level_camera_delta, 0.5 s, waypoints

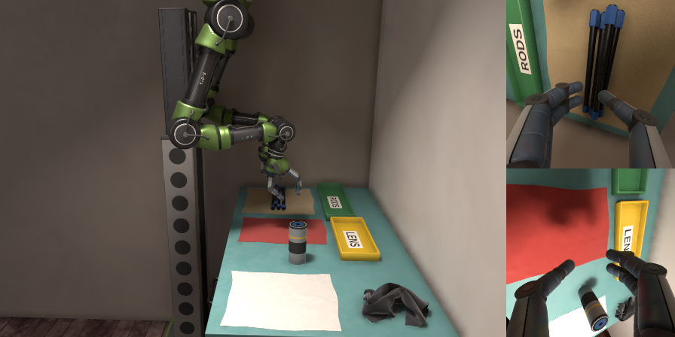R 128 532 1472, 41 91 -2, 91 -41 -5, 45, tips 0 -32 145, 12 30 146, -12 30 147. L 98 580 1825, 30 96 -1, -95 30 6, 22, tips 0 20 145, 12 -20 146, -12 -19 147. Base. Camera 1491, 0 28 96, 100 1 0

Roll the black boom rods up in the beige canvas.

R502500499500500500501t500500500i500500500m500500500 L501499499499500498501t500499500i500500500m500501500 B490505532
